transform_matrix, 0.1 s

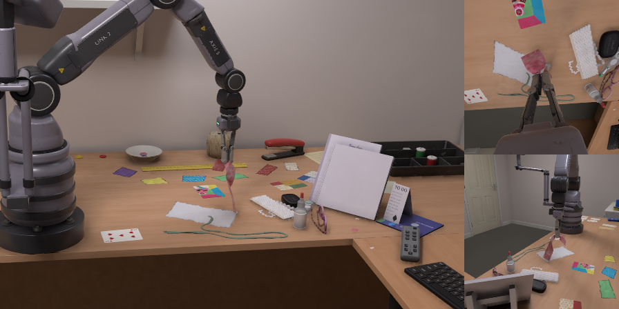R 458 112 140, 1 0 -100, 98 18 1, 1. Camera 66 -1679 772, 21 92 -32, 98 -20 5
matrix: -0.177 0.984 0.007 0.458 0.984 0.177 0.001 0.112 0.000 0.007 -1.000 0.140; gripper: 0.001

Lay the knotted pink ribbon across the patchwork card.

matrix: -0.177 0.984 0.007 0.453 0.984 0.177 0.002 0.140 0.000 0.008 -1.000 0.109; gripper: 0.000
